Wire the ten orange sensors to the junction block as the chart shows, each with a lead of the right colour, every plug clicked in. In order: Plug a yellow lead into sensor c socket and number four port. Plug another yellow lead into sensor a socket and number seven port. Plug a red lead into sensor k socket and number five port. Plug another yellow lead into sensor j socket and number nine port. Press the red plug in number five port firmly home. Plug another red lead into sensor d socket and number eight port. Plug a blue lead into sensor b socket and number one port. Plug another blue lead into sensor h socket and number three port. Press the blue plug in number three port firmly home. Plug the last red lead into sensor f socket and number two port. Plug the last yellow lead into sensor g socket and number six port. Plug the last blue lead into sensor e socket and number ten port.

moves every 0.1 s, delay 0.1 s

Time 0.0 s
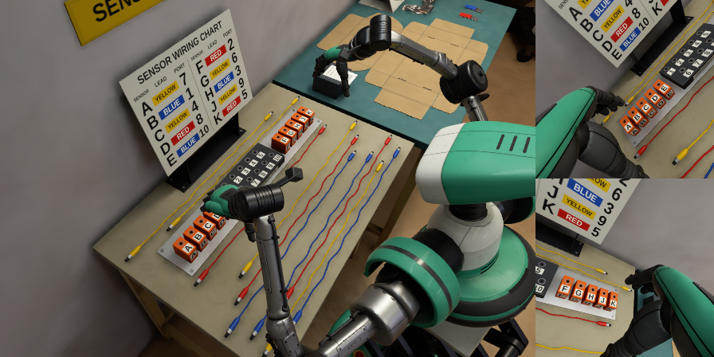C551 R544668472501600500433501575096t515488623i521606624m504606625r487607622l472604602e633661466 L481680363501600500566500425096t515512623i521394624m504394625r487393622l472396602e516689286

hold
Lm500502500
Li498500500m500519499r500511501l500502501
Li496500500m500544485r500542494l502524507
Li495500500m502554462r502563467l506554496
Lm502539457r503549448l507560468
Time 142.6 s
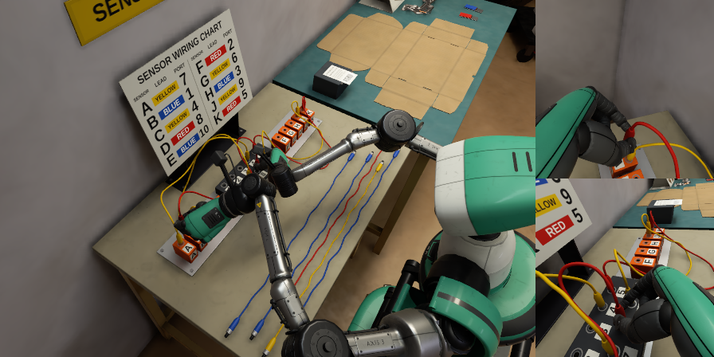C551 R492721442442571539551495586001t516537624i516561625m506545562r490543556l478542550e583679434 L449693370444572541559500580002t514465624i516441625m507455563r490457555l478458550e520674292

R499503500t499510497i502489497e499506501
R499504500t499513496i502487496e499508502
R499505501t499515495i502484495e499505501
R499505501t500517493i503482493
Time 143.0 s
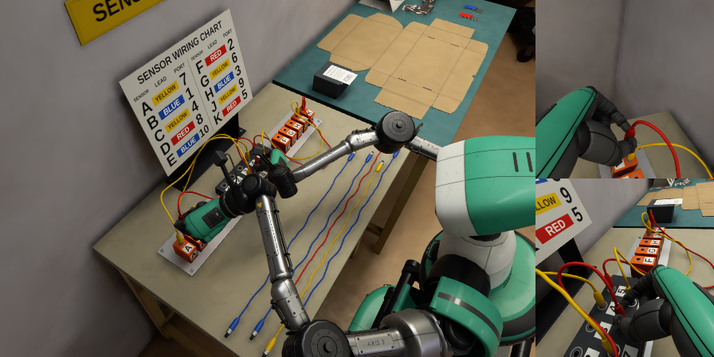C551 R492722441441571539551495586000t516537624i516560625m506545562r490543556l478542550e583681434 L449693370444572541560500580002t516465624i516441625m507455563r490457555l478458550e520674292

R499505500t500519493i503480492
Rt501521492i504478491
R500504500t500521492
hold
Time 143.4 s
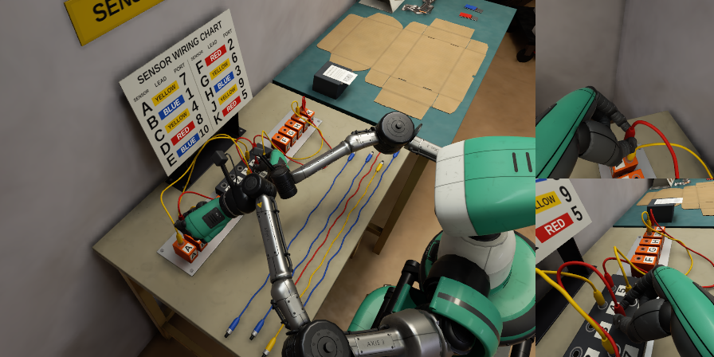C551 R492723441441571539551495586000t517538624i519560625m506545562r490543556l478542550e583681434 L449693370444572541560500580002t516465624i516441625m507455563r490457555l478458550e520674292

hold
hold
R501502501t500524489i499475488
R502503500t500527487i499472486
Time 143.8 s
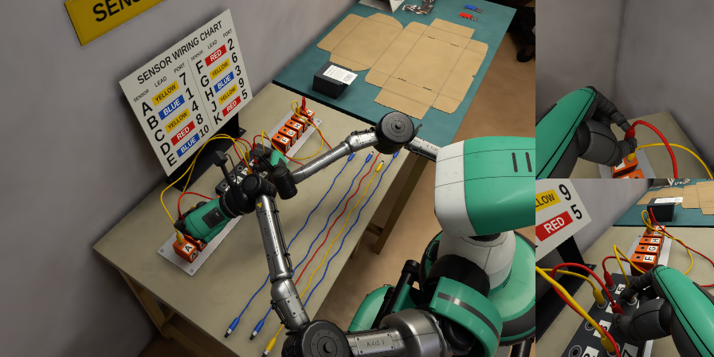C551 R492723441441571539551495586000t517538624i521560625m506545562r490543556l478542550e583681434 L449693370444572541559500580002t516465624i516441625m507455563r490457555l478458550e520674292

R502504500t501527487 Lt501490497
R501506500
R500507500
R499507500
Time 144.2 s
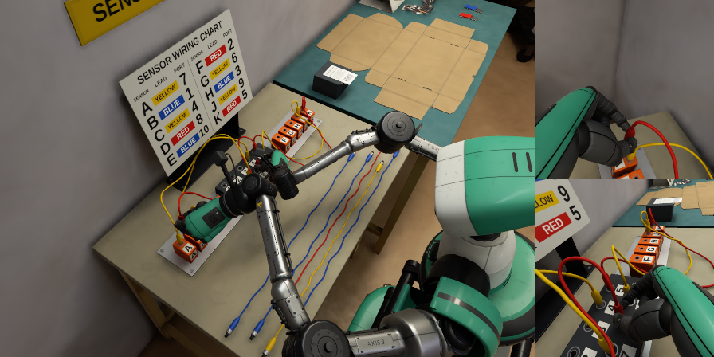C551 R492723441441571539551495586000t517539624i517560625m506545562r490543556l478542550e583681435 L449693370444572541560500580002t515465624i516441625m507455563r490457555l478458550e520674292

R499508500
R499509500
R499510500
R499510500
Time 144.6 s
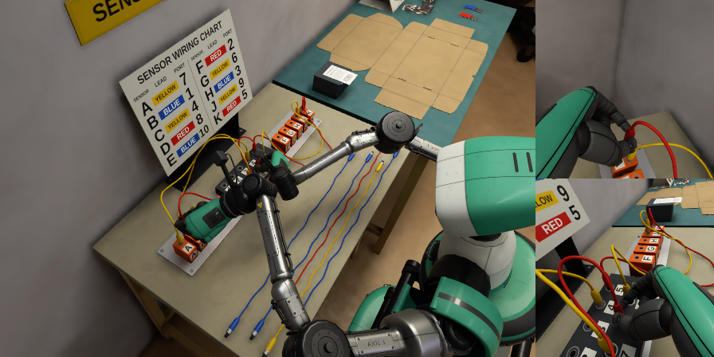C551 R493724441441570539551495586000t518539624i517560625m506545562r490543556l478542550e583681435 L449693370444572541560500580002t515465624i516441625m507455563r490457555l478458550e520674292

R499511500
R498509501
R499510501
R499511501t499526488i504471486
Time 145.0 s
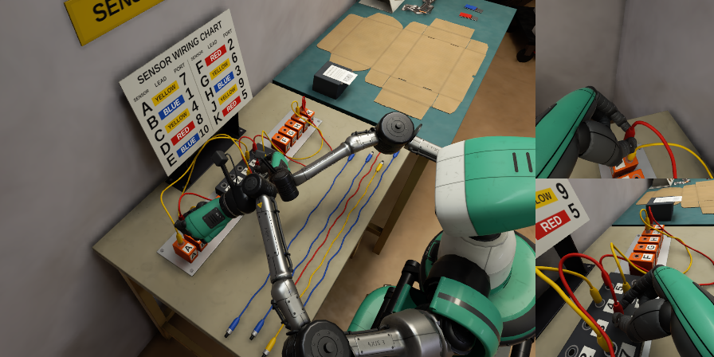C551 R492725441441570539551495586000t518539624i517560625m506545562r490543556l478542550e583681435 L449693370444572541559500580002t515465624i516441625m507455563r490457555l478458550e520674292

R498512501
R498513501t501527487i504472487
R498514501
R498515501
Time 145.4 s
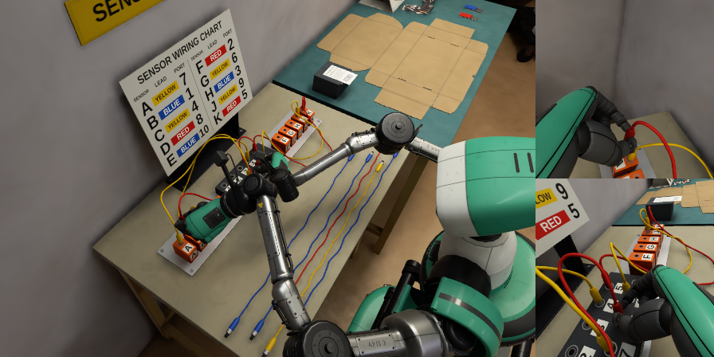C551 R493725441441570540551495586000t519539624i517560625m506545562r490543556l478542550e583682434 L450693370444571541559500580002t515465624i516441625m507455563r490457555l478458550e520674292

hold
R498512502
R498508502
R497502502
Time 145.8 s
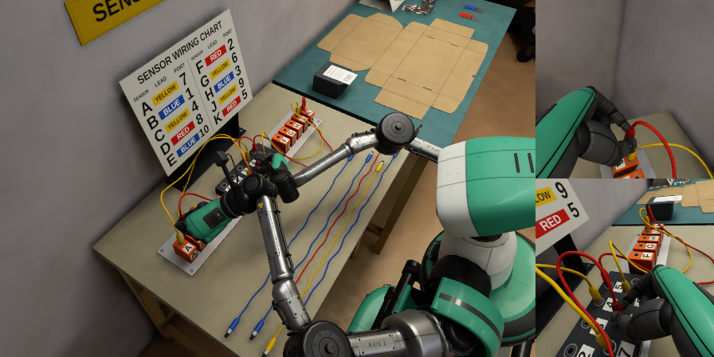C551 R493725441441570540551495586000t521539623i516560625m506545562r490543556l478542550e583682435 L450693370444571541559500580002t515465624i516441625m507455563r490457555l478458550e520674292

R497499502
R497497502
R498497502
hold
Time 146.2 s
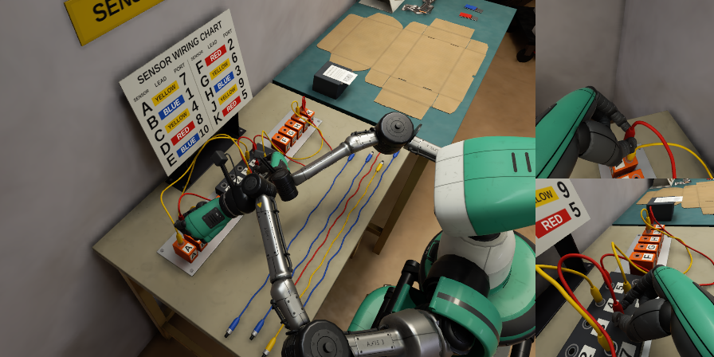C551 R492725441442572539551495586000t518540623i516560625m506545562r490543556l478542550e583681434 L449693370444572541560500580002t515465624i516441625m507455563r490457555l478458550e520674292

R499498501
hold
Rt501520491i504478491
R500500500t500507498i501492498
R501501500t500499500i500501500
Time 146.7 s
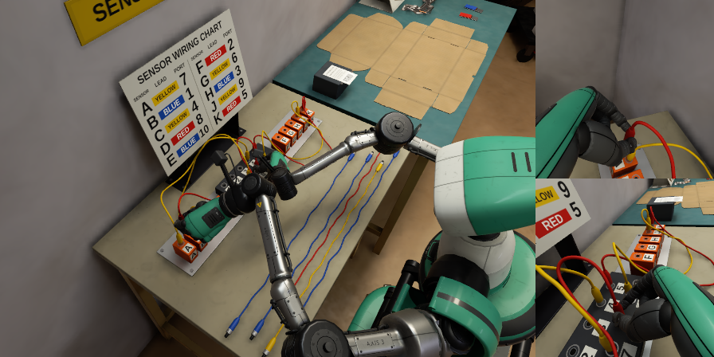C551 R492725441442572539551495586000t518539623i515561625m506545562r490543556l478542550e583681434 L449693370444572541559500580002t515465624i516441625m507455563r490457555l478458550e520674292

Rt500499500i500501500
Rt500499500i500501500
R500500500t500498500i500502500
R501498499t500496500i500504500
R506492496
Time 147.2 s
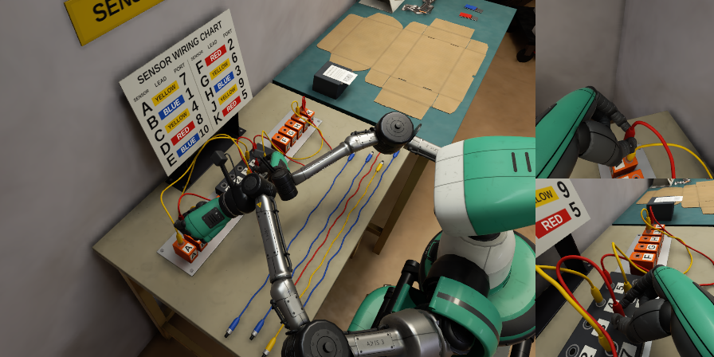C551 R492725441442571539551495586003t518536624i515564626m506545562r490543556l478542550e583681434 L449693370444572541559500580002t515465624i516441625m507455563r490457555l478458550e520674292

R512483492t499495500i500501500m500500502r500499502l500499501
R517471489t498496500i500498500m500498507r500496504l501498505
R519461488t498497501i500498500m500498507r500499505l500499504
R517452490500500499500t498498501m500497505r500499503l500500504
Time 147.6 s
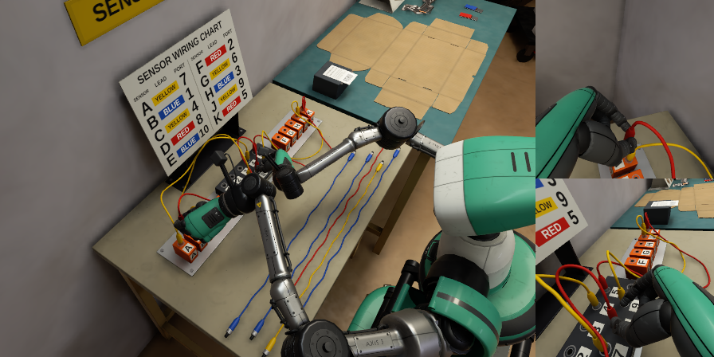C551 R497716438441571539551495586008t517531624i515565626m506544567r490540559l478540553e586675437 L449693370444572541560500580002t515465624i516441625m507455563r490457555l478458550e520674292

R514449493500499498500t498499500m500499504r500501504l501499504e510471498
R516456498501496493500m500500502e515464497
R520469503502493488500m500500502r500501503l501499503e520465501
R522486507503491485500m500501502r500500502e519476507
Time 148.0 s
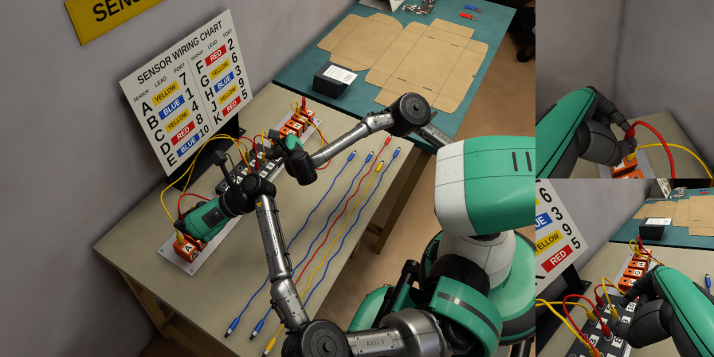C551 R503699436443573537548493587009t515529624i515565626m506542571r490541563l479539558e590665437 L449693370444572541559500580002t515465624i516441625m507455563r490457555l478458550e520674292

R521498510503490484500e518487513
R521505510503489483500r500499501
R521507510503489483500m500501501r500499501
R520506509504489483500e518487508
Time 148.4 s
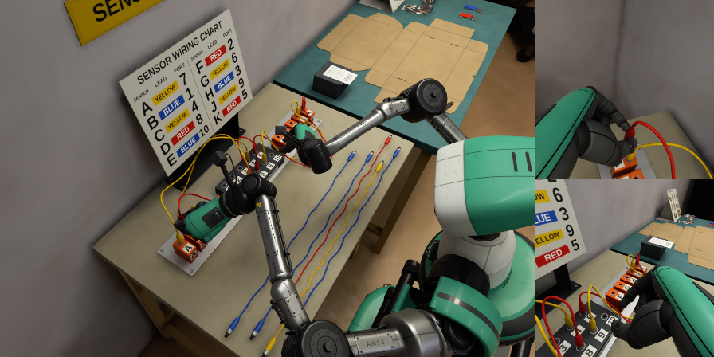C551 R513698439457584533530479593009t515529624i515565626m507543573r490541565l479539559e599657443 L449693370444572541560500580002t515465624i516441625m507455563r490457555l478458550e520674292

R520505509504489483500e518485505
R521505509504489483500e517489507
R521506509503489483500e516494510
R521507510503489483500
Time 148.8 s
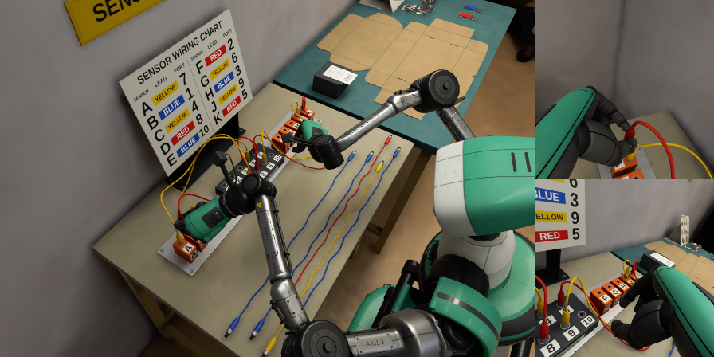C551 R522700443472590532509469595009t515529624i515564626m507544574r490540566l479539559e606653446 L449693370444572541560500580002t515465624i516441625m507455563r490457555l478458550e520674292

R520506509503489483500 L501500502
R520506509503490483500 L504500509
R520506509504490483500 L509501520
R521506509504489483500 L514503533e497493528
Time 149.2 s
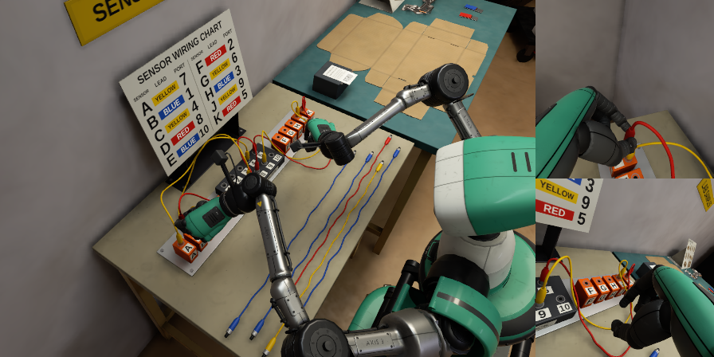C551 R530703447489594533487465593009t515529624i515564626m507544574r490540566l479539559e612651450 L450693373444572541559500580002t515465624i516441625m507455563r490457555l478458550e519674295

R521507509503489484500 L517504543e498491535
R521507509503489484500 L519505549e499492542
R520506509503489483500 L520510549
R520507508503489483500 L516521538
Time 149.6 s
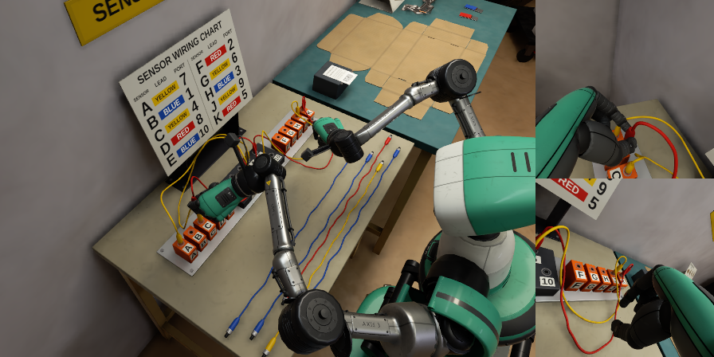C551 R539706451505592538464466587009t515529624i515564626m507544574r490540566l479539559e619651454 L457696390444572541559500580002t515465624i516441625m507455563r490457555l478458550e519671311

R521507508503489483500e515504511 L510532523t500489497i502511497
R520507508504489483500e514505511 L504535510501500500500
R520507508504489483500 L502532503t500490497i501510497
R521507508503489484500 L500525500t501490497i501510497
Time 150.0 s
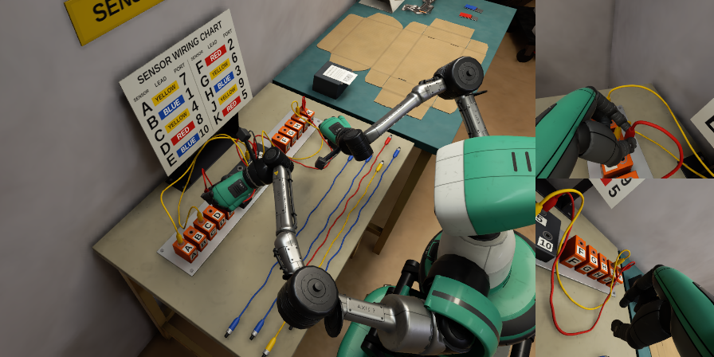C551 R548709455520587545443473578009t515529624i515564626m507544574r490540566l479539559e624652458 L460708399444572541559500581002t514464624i516441626m507455563r490457555l478458550e517676316

R522508508503489484500 L500519500
R522512508503489484500 L501510500
R522517509504490484500
R523525509503491485500
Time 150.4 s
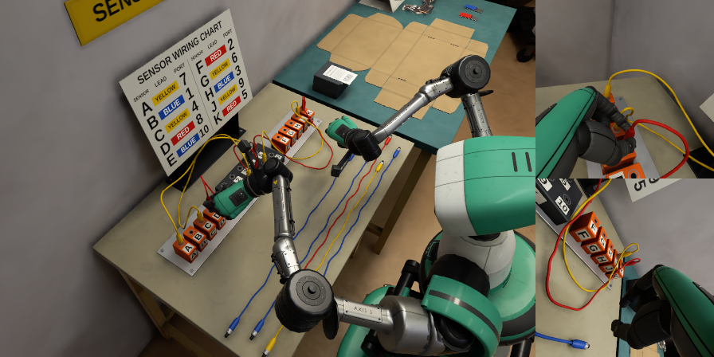C551 R557713459532579553427485567009t515529624i515564626m507544574r490540566l479539559e630653461 L460715399444571542559500580002t514464624i516441626m507455563r490457555l478458550e517679316

R523531509503492487500e508515512
R520532507502493490500e506521515
R516528506501495492500
R512522505501496494500
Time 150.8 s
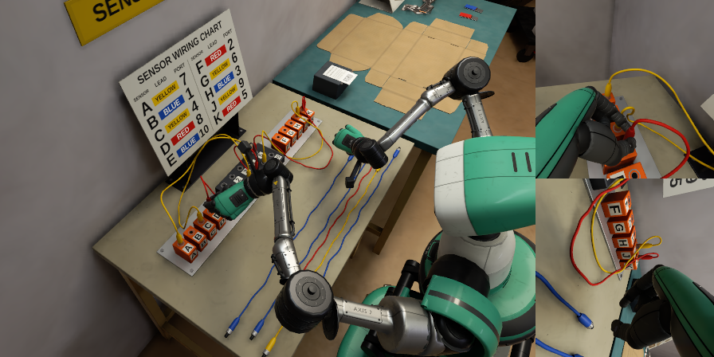C551 R566724462538571559419495558009t515529624i515564626m507544574r490540566l479539559e633660466 L460715399444572542559500580002t514464624i516441626m507455563r490457555l478458550e517679316

R509516503501497496500
R506509501
R502503500500500499500
hold
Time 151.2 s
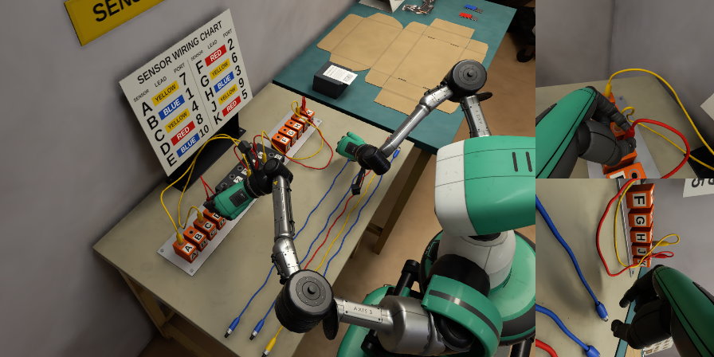C551 R569730464540568562416499555009t515529624i515564626m507544574r490540566l479539559e633661467 L460715399444572542559500580002t514464624i516441626m507455563r490457555l478458550e517679316

R500499500
hold
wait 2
R500499501 L500500500
hold
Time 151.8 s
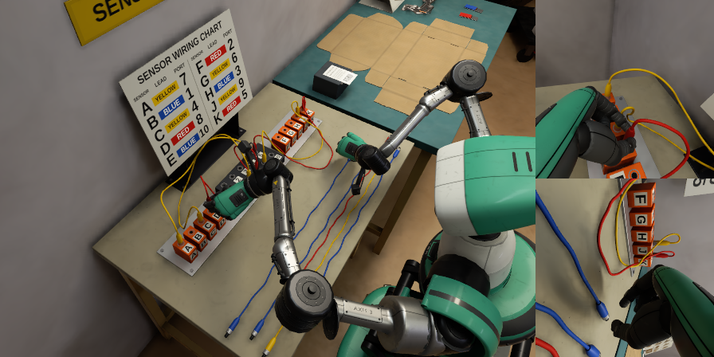C551 R569730464540568561417499555009t515529624i515564626m507544574r490540566l479539559e633661467 L460715399444572542559500580002t514464624i516441626m507455563r490457555l478458550e517679316

hold
R501500500
hold
L500500500
L500502500
L500504500t503490497
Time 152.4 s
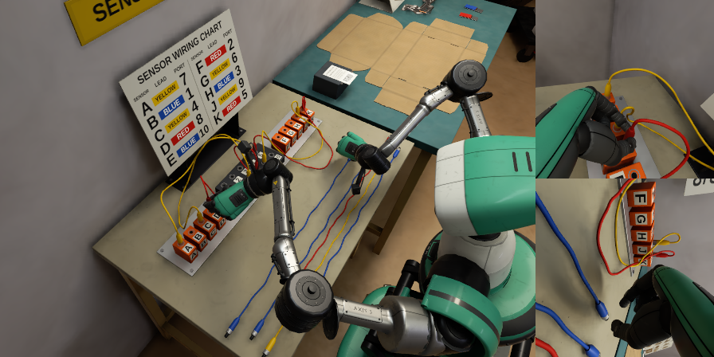C551 R569730464540568561417499555009t515529624i515564626m507544574r490540566l479539559e634661467 L460715399444572542559500580002t514464624i516441626m507455563r490457555l478458550e517679316

L500505499500500501500
L500504499
L500503500
L500502500
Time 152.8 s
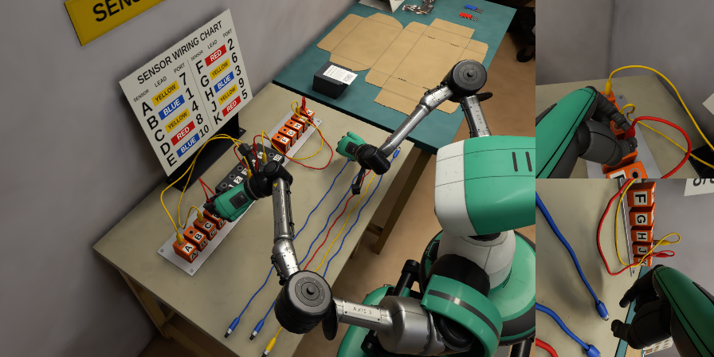C551 R569730464540568561417499555009t515529624i515564626m507544574r490540566l479539559e634661467 L460717399443571542559500580002t516465624i516441626m507455563r490457555l478458550e516680316

L500503500
L500503500t500490497e500499501
L500503500e500499501
L500502500e500500501
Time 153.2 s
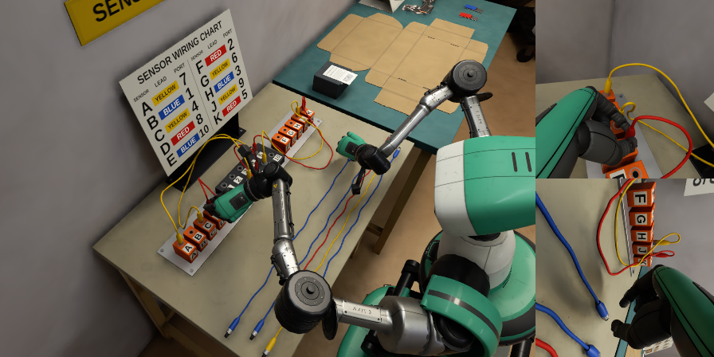C551 R569730464540568561417499555009t515529624i515564626m507544574r490540566l479539559e634662467 L460718399443571542559500581002t516464624i516441626m507455563r490457555l478458550e516680316

L500503500t500489497i502511496e500500501
L499504500t500487496i502514495
L499506501t500485495i503516494
L499506501t500483494i503518494
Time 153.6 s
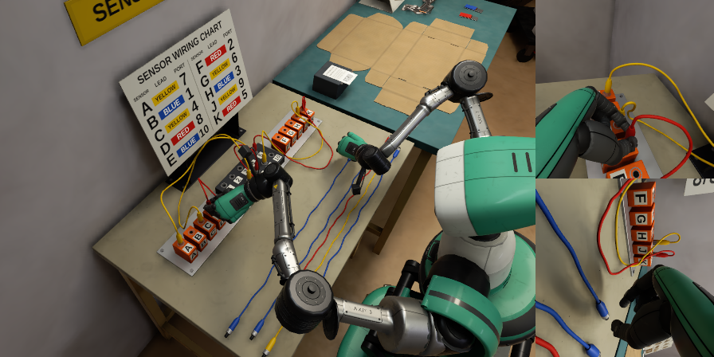C551 R570730464540568561417499555009t515529624i515564626m507544574r490540566l479539559e634662467 L460718399443571542559500581001t517464624i516441626m507455563r490457555l478458550e516680316

L499507501t500481493i503519493
R499500500 L499507501t500480492i504522491
hold
Lt499481492
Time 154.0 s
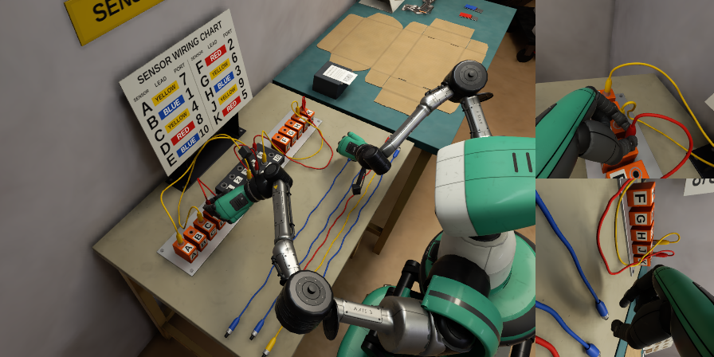C551 R570730464540568561417499555009t515529624i515564626m507544574r490540566l479539559e634662467 L460719399443571542559500581000t518463624i521441626m507455563r490457555l478458550e516680316

hold
hold
hold
hold
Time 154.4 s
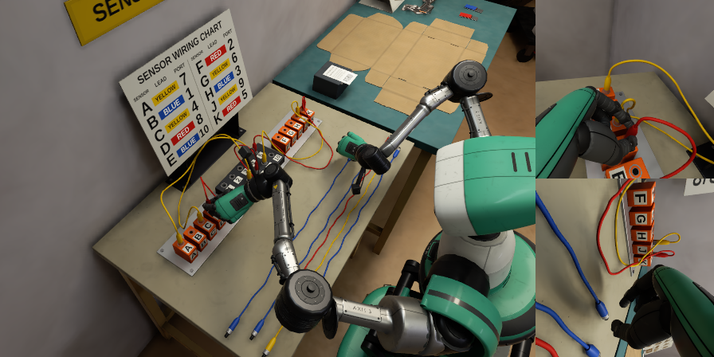C551 R570730464540568561417499555009t515529624i515564626m507544574r490540566l479539559e634662467 L460719399443571542559500580000t517463624i522441626m507455563r490457555l478458550e516680317

hold
L499503499t501478491i498526488
L499504498t502473488i499530484
L499505498t503473488i501531484
